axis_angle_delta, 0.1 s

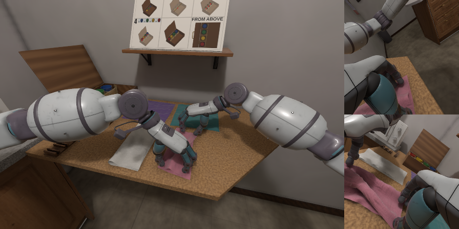R 763 20 930, 2 24 -97, 10 96 24, 39, tips 21 27 154, 30 86 154, 6 86 154. L 563 66 924, 2 -3 -100, 7 100 -3, 64, tips 21 -17 153, 30 -100 155, 5 -102 154. Base. Head 10 32. Camera 248 15 1327, 84 14 -52, 17 -99 0

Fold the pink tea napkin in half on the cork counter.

right position: 0.0 -0.1 1.4; rotation: 0.28 0.00 -0.96 0.3; gripper: 4.2; thumb: 0.0 -0.3 0.0; index: 0.0 0.2 0.0; middle: 0.0 0.2 0.0
left position: 0.0 0.1 1.5; rotation: -0.38 -0.04 0.93 0.3; gripper: 6.5; thumb: 0.0 0.0 0.0; index: 0.0 0.1 0.0; middle: 0.0 0.2 0.0
head: -0.1 0.0
